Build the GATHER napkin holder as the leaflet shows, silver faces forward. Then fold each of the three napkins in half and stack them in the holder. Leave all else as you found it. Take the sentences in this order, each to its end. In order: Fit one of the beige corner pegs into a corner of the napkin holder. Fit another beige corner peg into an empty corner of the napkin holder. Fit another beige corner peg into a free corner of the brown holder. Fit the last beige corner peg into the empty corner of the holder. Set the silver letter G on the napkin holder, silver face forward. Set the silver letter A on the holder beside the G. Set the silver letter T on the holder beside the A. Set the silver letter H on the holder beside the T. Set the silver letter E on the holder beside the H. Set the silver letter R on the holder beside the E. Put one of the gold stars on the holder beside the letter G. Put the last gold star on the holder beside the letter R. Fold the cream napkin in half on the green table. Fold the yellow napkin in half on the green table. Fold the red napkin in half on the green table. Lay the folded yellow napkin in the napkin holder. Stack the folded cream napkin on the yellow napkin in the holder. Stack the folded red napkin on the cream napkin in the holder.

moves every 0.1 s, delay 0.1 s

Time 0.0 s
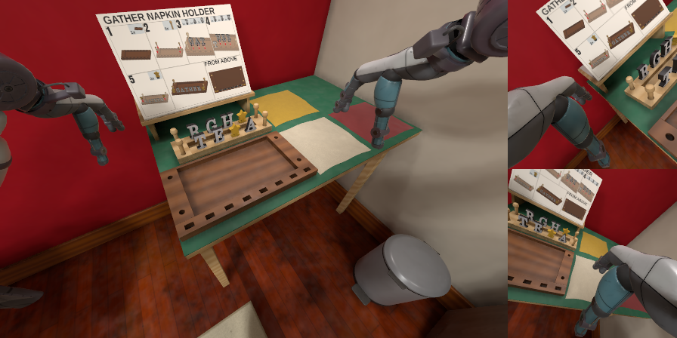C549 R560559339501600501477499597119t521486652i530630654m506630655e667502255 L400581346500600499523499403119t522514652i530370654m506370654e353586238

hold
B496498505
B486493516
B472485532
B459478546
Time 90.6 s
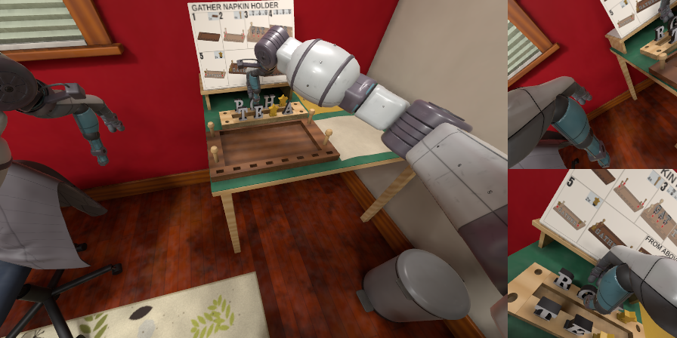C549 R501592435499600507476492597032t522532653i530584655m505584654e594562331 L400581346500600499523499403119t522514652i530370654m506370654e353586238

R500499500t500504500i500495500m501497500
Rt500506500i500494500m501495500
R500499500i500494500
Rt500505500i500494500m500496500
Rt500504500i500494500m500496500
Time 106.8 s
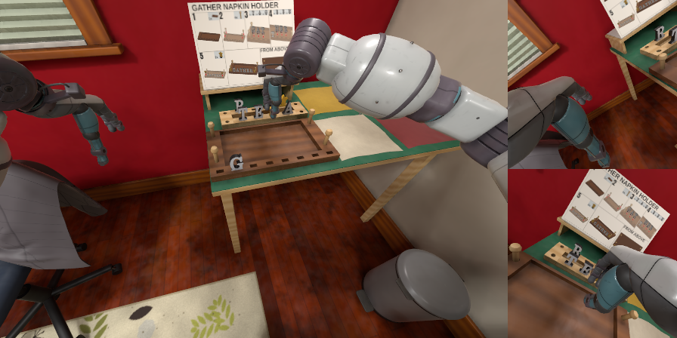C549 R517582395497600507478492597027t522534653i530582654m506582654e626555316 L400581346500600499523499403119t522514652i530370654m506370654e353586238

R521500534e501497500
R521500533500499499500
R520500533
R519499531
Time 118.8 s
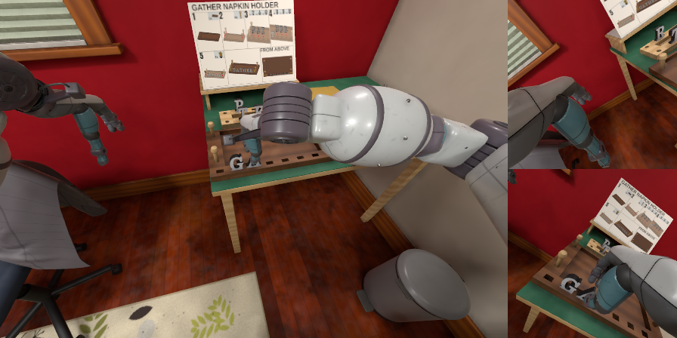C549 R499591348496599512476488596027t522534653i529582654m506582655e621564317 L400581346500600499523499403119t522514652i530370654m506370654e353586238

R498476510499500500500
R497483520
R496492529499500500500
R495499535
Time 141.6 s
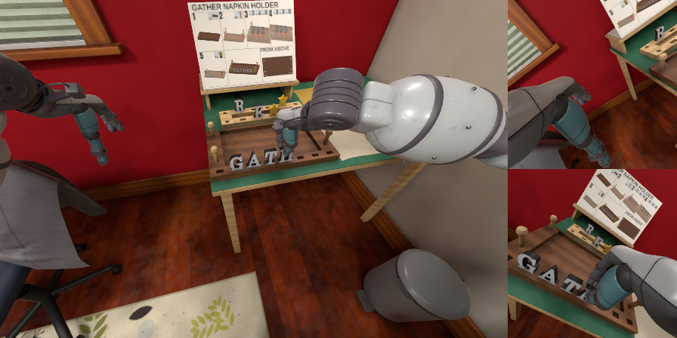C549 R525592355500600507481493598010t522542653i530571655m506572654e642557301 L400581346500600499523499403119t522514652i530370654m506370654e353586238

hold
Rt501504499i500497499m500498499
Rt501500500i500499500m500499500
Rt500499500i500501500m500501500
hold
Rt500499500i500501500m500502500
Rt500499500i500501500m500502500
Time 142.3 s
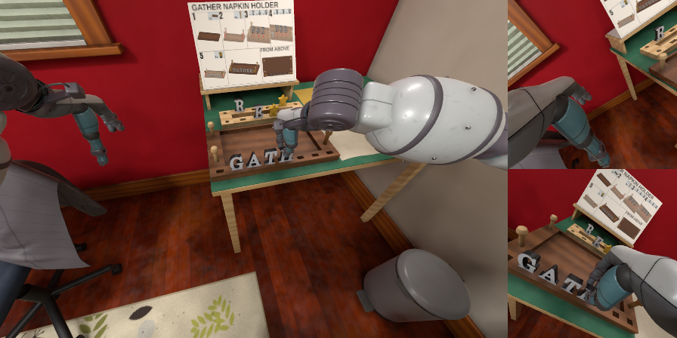C549 R525592354500600507481493598013t521540653i530573655m506573655e642557301 L400581346500600499523499403119t522514652i530370654m506370654e353586238

Rt500495500i500506500m500505500
Rt500493500i500509500m500508500
Rt500495500
Rt500498500
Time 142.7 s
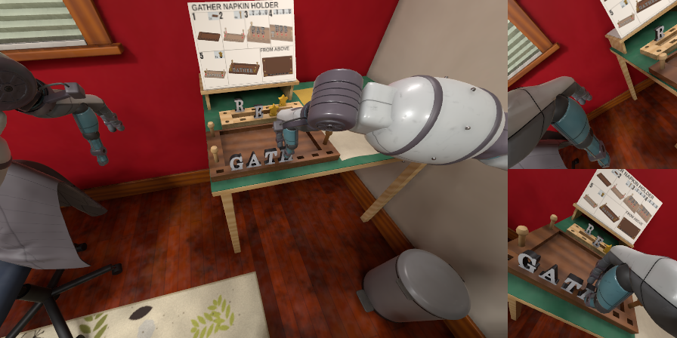C549 R525592354500600507481493598026t521534653i530580655m506581655e642557301 L400581346500600499523499403119t522514652i530370654m506370654e353586238

hold
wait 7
R500494500
R500488500
R500482500e500490503
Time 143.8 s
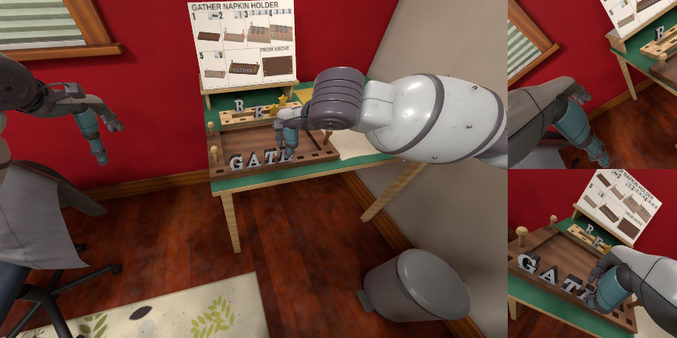C549 R525591354500600507481493598029t521533653i530582655m506583655e642556301 L400581346500600499523499403119t522514652i530370654m506370654e353586238

R499480502
R497481510
R494486519
R492492527
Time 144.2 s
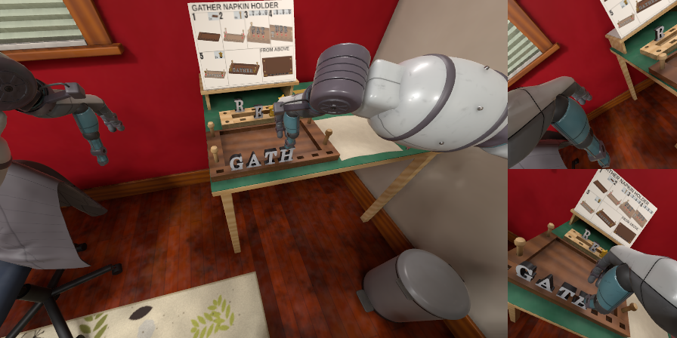C548 R524583357500600507480493598029t521533653i530582655m506583655e641553304 L400581346500600499523499403119t522514652i530370654m506370654e353586238

R490497531500499500500
R489500534e485502514
R488501536501499500500e484501514
R488500538501499500500e483502514
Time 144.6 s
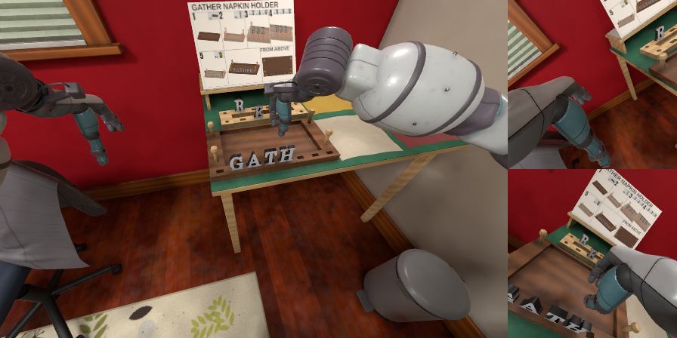C549 R520582370500600507480493598029t521533653i530582655m506583655e635554309 L400581346500600499523499403119t522514652i530370654m506370654e353586238

R488500540501498500500e482503514
R488501541e482504514
R487501541501499501500e480501515
R487500540501499501500
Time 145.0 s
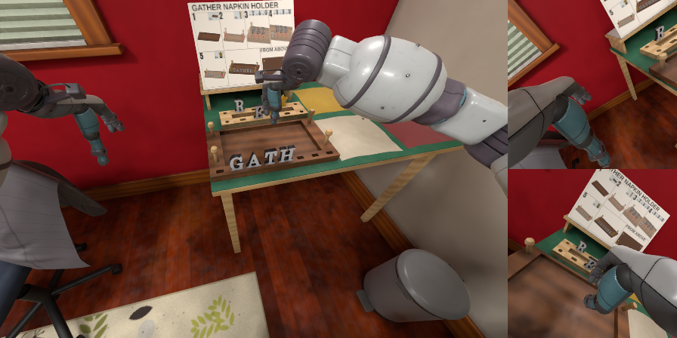C549 R515582387500600507478494597029t521533653i530582655m506583655e627555315 L400581346500600499523499403119t522514652i530370654m506370654e353586238

R488500540501499501500
R488500539501499501500
R488500537
R488500535
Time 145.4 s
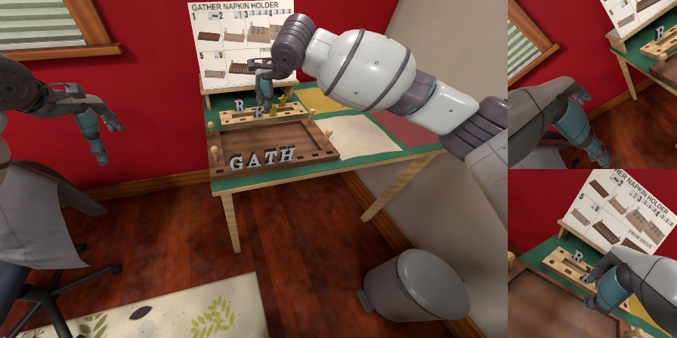C549 R510582401499600506476494597029t521533653i530582655m506583655e618555322 L400581346500600499523499403119t522514652i530370654m506370654e353586238

R490501533e480498511
R491506529e483499509
R493511524e486502507
R496517514
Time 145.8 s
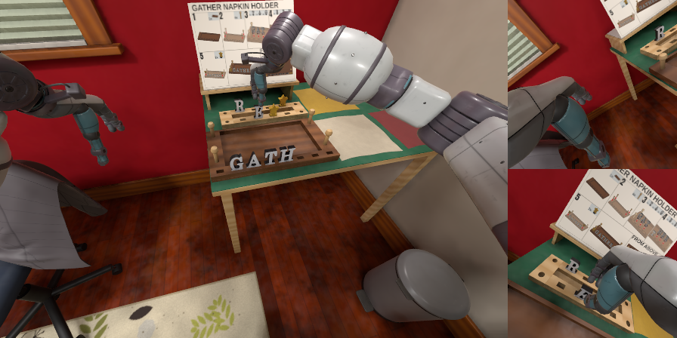C549 R506583415499600506476494597029t521533653i530582655m506583655e609555326 L400581346500600499523499403119t522514652i530370654m506370654e353586238

R498519507
R500519501
R500516500
R500510499
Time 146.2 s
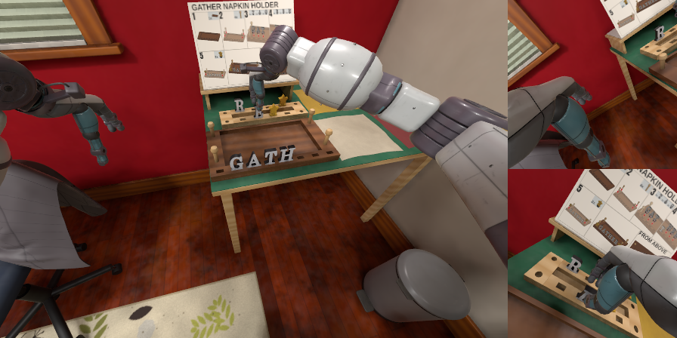C549 R505590419499600507476493597029t521533653i530582655m506583655e607558327 L400581346500600499523499403119t522514652i530370654m506370654e353586238

hold
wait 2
R501500501t500504500i500496500m500496500
R501500501t500506500i500494500m500495500
Ri500494500m500495500
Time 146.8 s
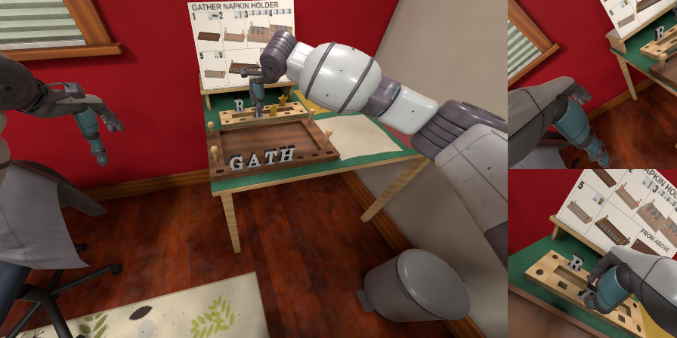C549 R505592418499600507476493597028t521534653i530582655m506582655e607559327 L400581346500600499523499403119t522514652i530370654m506370654e353586238

Rt500504500i500494500m500495500
Rt500504500i500494500m500495500
Rt500504500i500494500m500495500
Rt500501500m500494500
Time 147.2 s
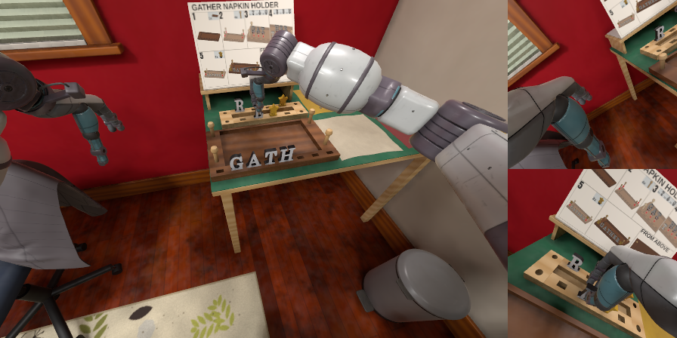C549 R505592419499600507476493597013t521540653i530573655m506575655e607559327 L400581346500600499523499403119t522514652i530370654m506370654e353586238

Rt500502499i499497499m500499499
Rt500506498i499496498
Rt501510497i500494498m500499499
Rt501511497i500494498
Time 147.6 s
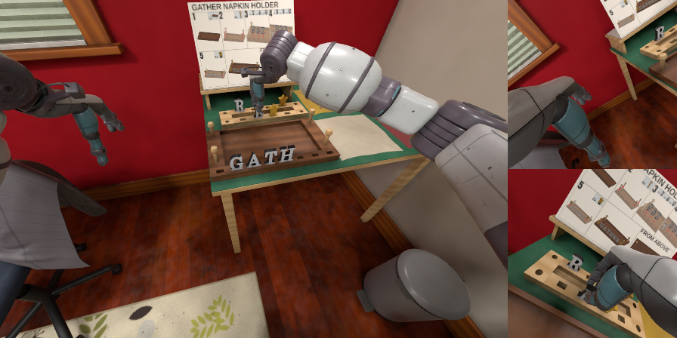C549 R505592419499600507476493597011t521540653i530571655m506573654e607559327 L400581346500600499523499403119t522514652i530370654m506370654e353586238

Rm500497499
Rt501509498
hold
hold
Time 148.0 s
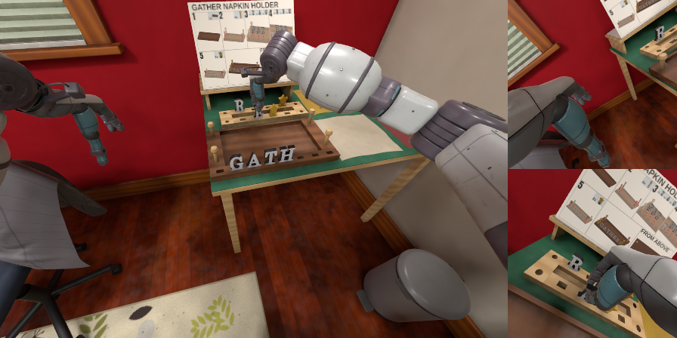C549 R505592419499600507476493597010t521542653i530571655m506573655e607559326 L400581346500600499523499403119t522514652i530370654m506370654e353586238

hold
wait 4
R500494500
R500489500
R500483500
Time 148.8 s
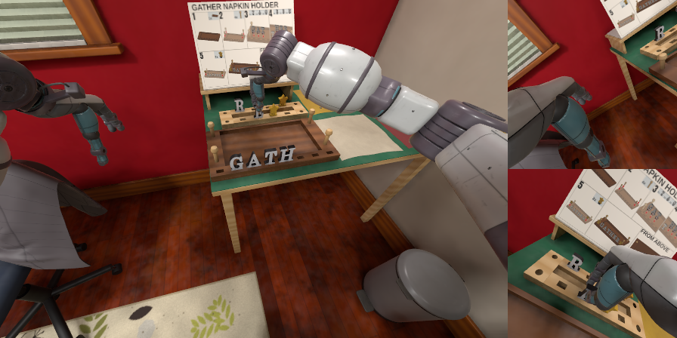C549 R505592419499600507476493597010t521541653i530571655m506573655e607559326 L400581346500600499523499403119t522514652i530370654m506370654e353586238

R501481499
R502479497e503488501
R506480492
R511485485
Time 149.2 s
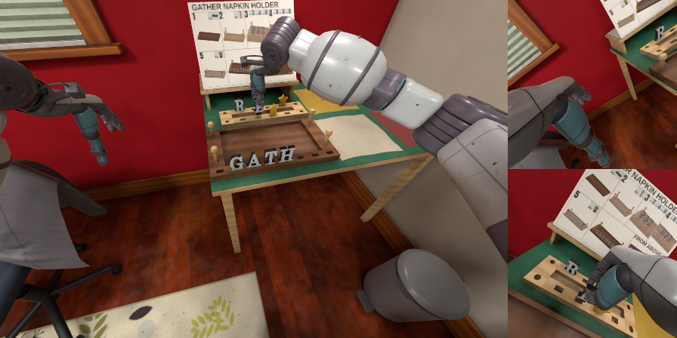C549 R505584418499600507476493597010t521541653i530571655m506573655e607556327 L400581346500600499523499403119t522514652i530370654m506370654e353586238

R515492478
R517497474
R519499472499501500500
R520501471499502500500e527497484
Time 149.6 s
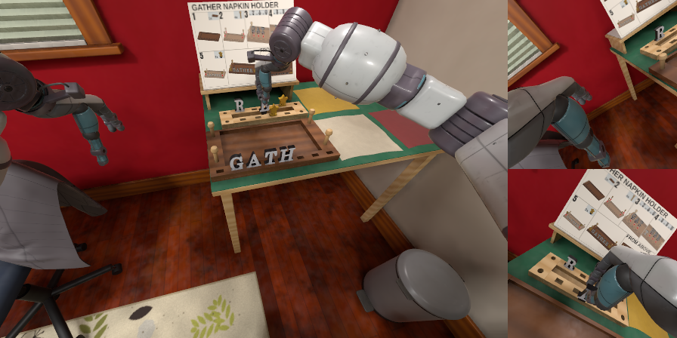C549 R510580411499600508476492597010t521541653i530571655m506573655e615555323 L400581346500600499523499403119t522514652i530370654m506370654e353586238

R521501470
R522501468500502499500
R522501467
R522501468499502500500
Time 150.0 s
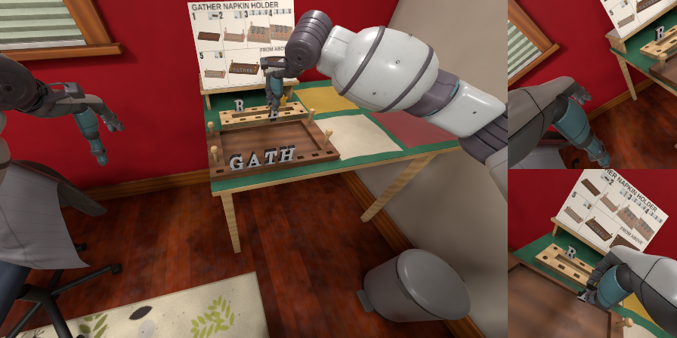C549 R520580398499600508479492597010t521542653i530571655m506573655e626554316 L400581346500600499523499403119t522514652i530370654m506370654e353586238

R522501468499502500500e528494478
R522502468
R521500469500501499500
R519501469499502500500
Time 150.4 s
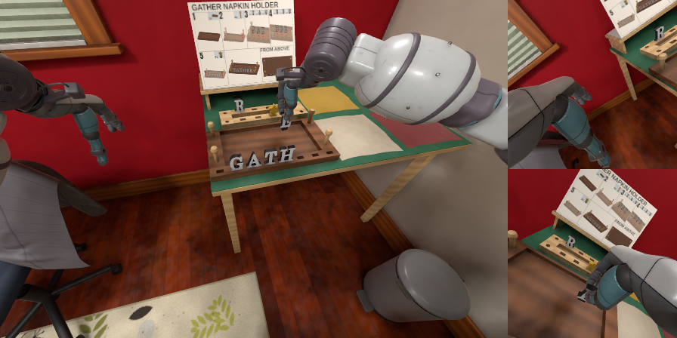C549 R528581384499600509481491598010t521542653i530571655m506573655e637552307 L400581346500600499523499403119t522514652i530370654m506370654e353586238

R516501469499502500500
R513502470
R511501471
R508501473
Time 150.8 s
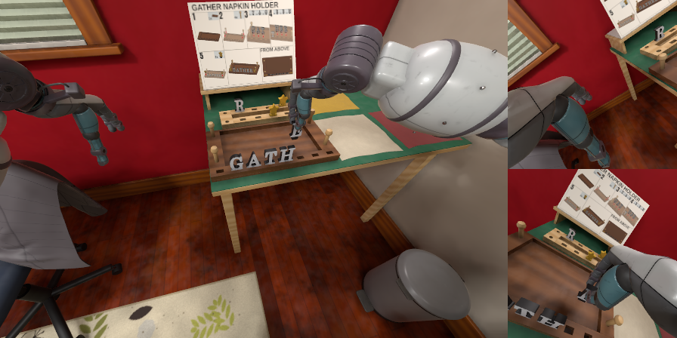C549 R535581371499600509483491598010t521542653i530571655m506573655e646551299 L400581346500600499523499403119t522514652i530370654m506370654e353586238

R507502475e511492487
R505503478
R504505482
R503508489
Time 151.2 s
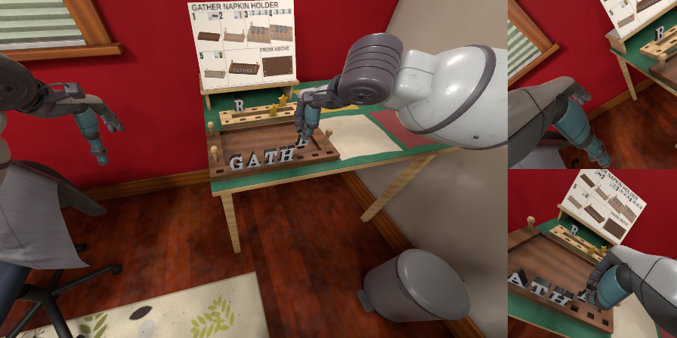C549 R538582361500600509483491598010t521542653i530571655m506573655e651548293 L400581346500600499523499403119t522514652i530370654m506370654e353586238

R502511495
R500508499
hold
hold
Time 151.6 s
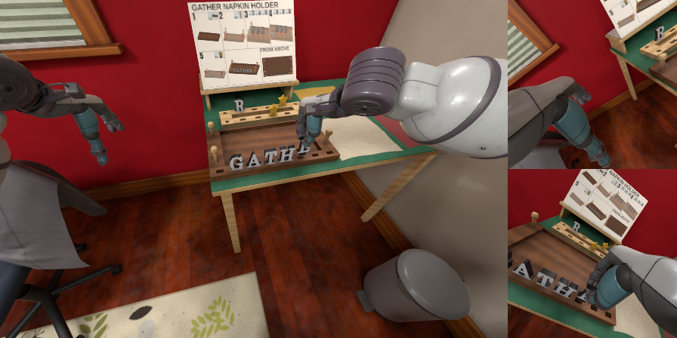C549 R539585358500600508483492598010t521542653i530571655m506573655e653549290 L400581346500600499523499403119t522514652i530370654m506370654e353586238

hold
hold
R500502500
R499504500501501500500
R499505499
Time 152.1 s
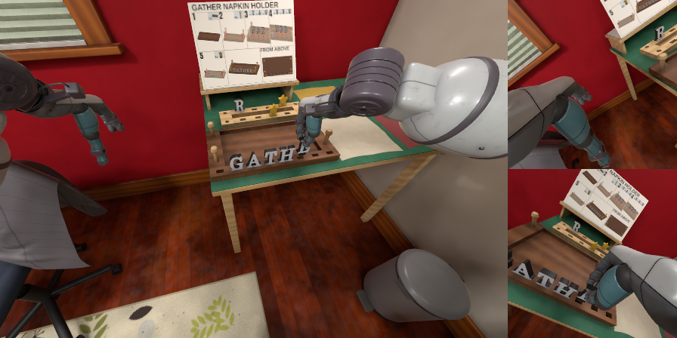C549 R539586358500600508483492598010t521542653i530571655m506573655e653549290 L400581346500600499523499403119t522514652i530370654m506370654e353586238

R499504499
R500504499
R500504500
R500503500
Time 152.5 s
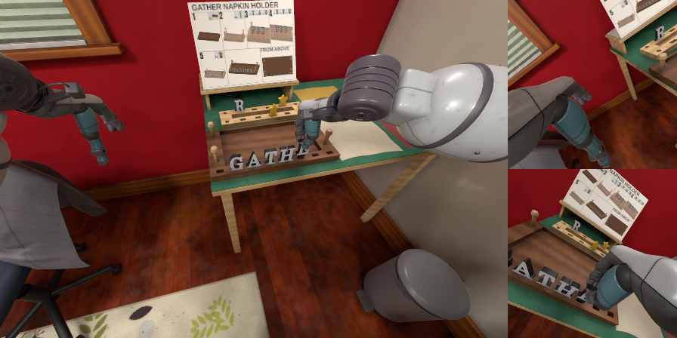C549 R539587357500600509484491598010t521542653i530571655m506573655e652550290 L400581346500600499523499403119t522514652i530370654m506370654e353586238

R500503500
R500503500
R500503500
R500503500
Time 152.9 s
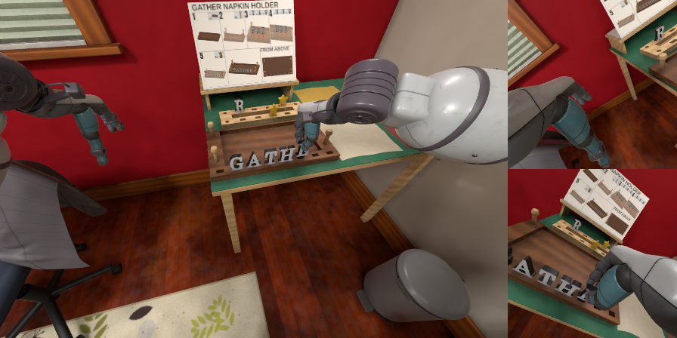C549 R539589357500600509484491598010t521542653i530571655m506573655e653550290 L400581346500600499523499403119t522514652i530370654m506370654e353586238

R500504500
R500504500
R500503500
R500503500
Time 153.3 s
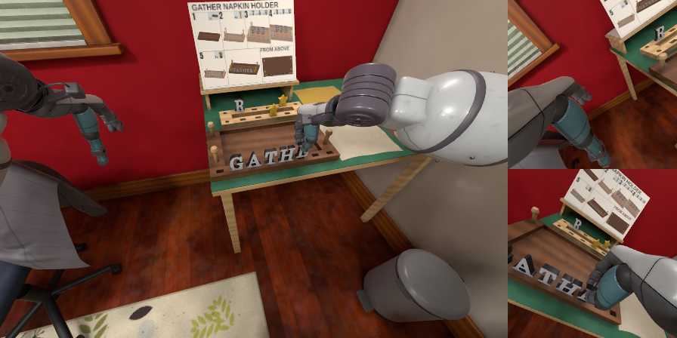C549 R539590358500600509484491598010t521541653i530571655m506573655e653551290 L400581346500600499523499403119t522514652i530370654m506370654e353586238

R500504500
R500504500
R500503500
R500503500
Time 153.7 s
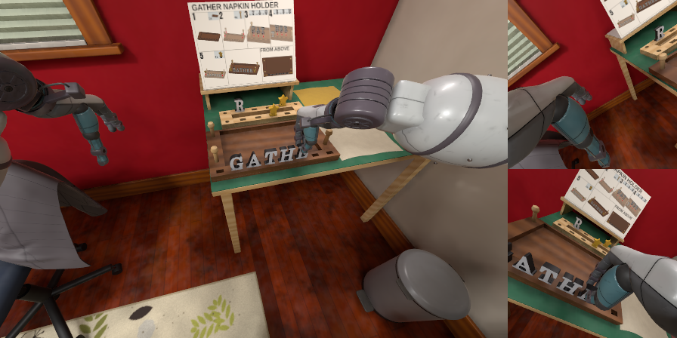C549 R539592358500600509484491598010t521541653i530571655m506573655e653551290 L400581346500600499523499403119t522514652i530370654m506370654e353586238

R500503500
hold
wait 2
Rt501505499i500497499m500498499
Rt501500500i500499500m500499500
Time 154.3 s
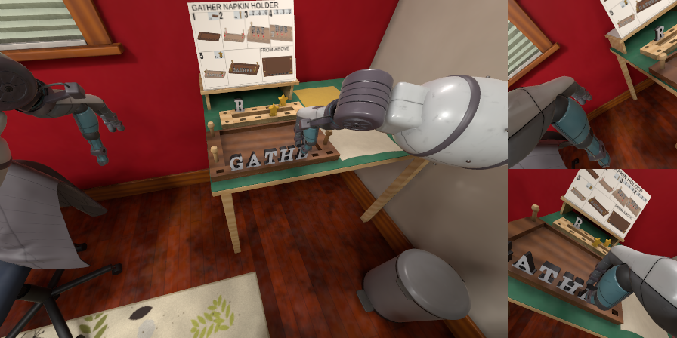C548 R539592358500600509484491598010t521542653i530571655m505573655e653552290 L400581346500600499523499403119t522514652i530370654m506370654e353586238

Rt500499500i500501500m500501500
hold
Rt500499500i500501500m500502500
R500500500t500499500i500501500
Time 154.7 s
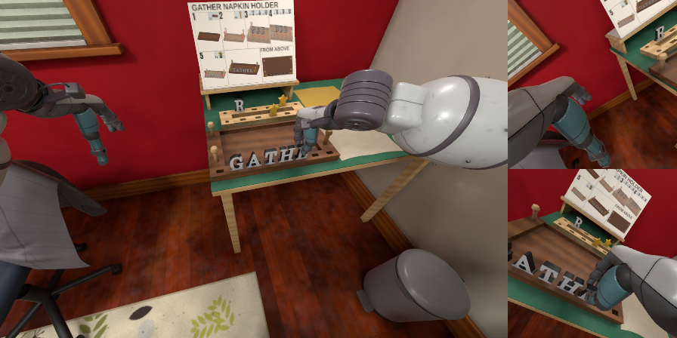C549 R539593358500600509484491598013t521540653i530572655m505574655e653552290 L400581346500600499523499403119t522514652i530370654m506370654e353586238

Rt500495500i500506500m500505500
Rt500493500i500510500m500507500
hold
Rt501498500
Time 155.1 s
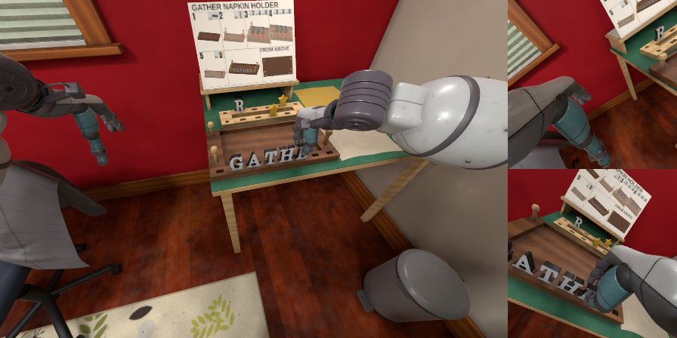C549 R539593357500600509484491598026t521534653i530580655m505580655e653552290 L400581346500600499523499403119t522514652i530370654m506370654e353586238

hold
Ri500500499
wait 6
R500495500
R500489500
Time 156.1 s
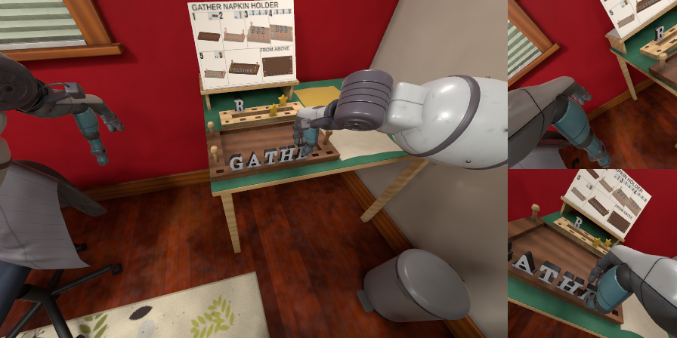C549 R539592357500600509484491598029t521533653i530582654m505582655e653552290 L400581346500600499523499403119t522514652i530370654m506370654e353586238

R500483500
R499482501
R496482505
R492484511e490496514
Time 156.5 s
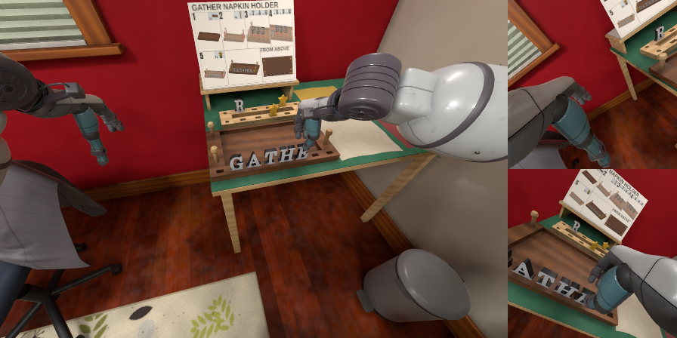C548 R539587358500600509484491598029t521533653i530582654m505582655e652550291 L400581346500600499523499403119t522514652i530370654m506370654e353586238

R487489517
R484496522
R481500525
R480500527500499500500
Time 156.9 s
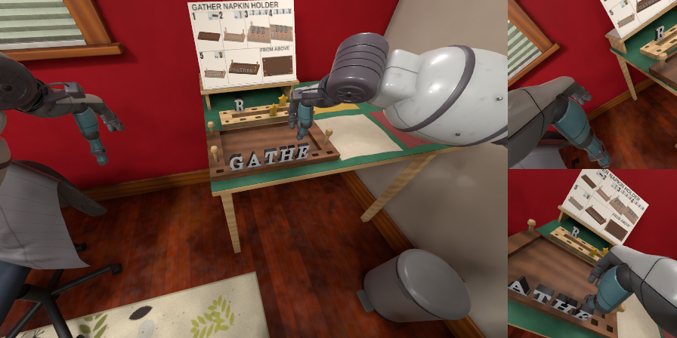C549 R533582365500600509484491598029t521533653i530582654m505582655e647550297 L400581346500600499523499403119t522514652i530370654m506370654e353586238

R479500528
R478500529500499500500e475504523
R477500531500498500500e475503522
R476500532e474503522
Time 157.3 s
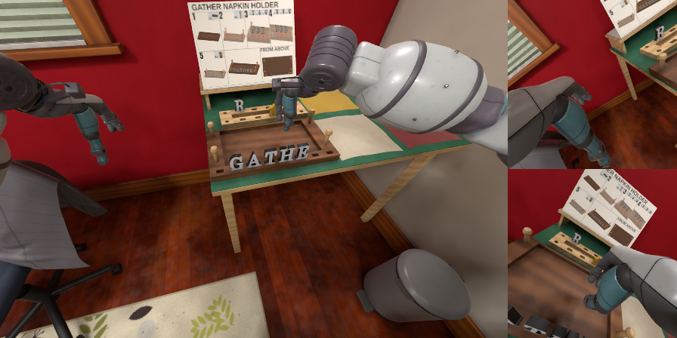C549 R524582377500600508483492598029t521533653i530582654m505582655e637554307 L400581346500600499523499403119t522514652i530370654m506370654e353586238

R475501532501498500500e473505521
R475500533501498501500e473504520
R475500533e471503520
R475500533500498501500e471503519
